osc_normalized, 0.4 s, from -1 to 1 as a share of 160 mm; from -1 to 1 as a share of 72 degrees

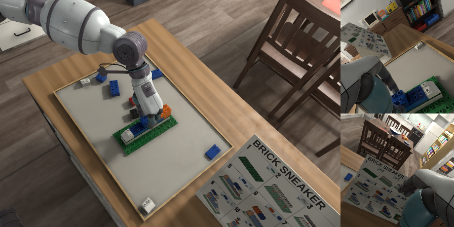R 670 -452 365, 0 0 -100, 100 0 0, 119, tips 21 -14 152, 30 130 154, 6 130 155. L 757 24 85, 1 -3 -100, -7 100 -3, 13, tips 22 -34 153, 23 -80 155, 9 -56 78. Base. Camera 505 -319 848, 37 36 -85, 82 -56 12

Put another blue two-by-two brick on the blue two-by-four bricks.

[0.000, 0.000, 0.000, 0.000, 0.000, 0.000, -1.00, 0.000, 0.000, 0.000, 0.000, 0.000, 0.000, 0.000, 0.000, 0.000, 0.016, -0.001, 0.032, 0.000, 0.000, 0.000, 1.00, 0.000, 0.000, 0.000, 0.000, 0.000, 0.000, 0.000, 0.000, 0.000, 0.000, 0.000, 0.000]
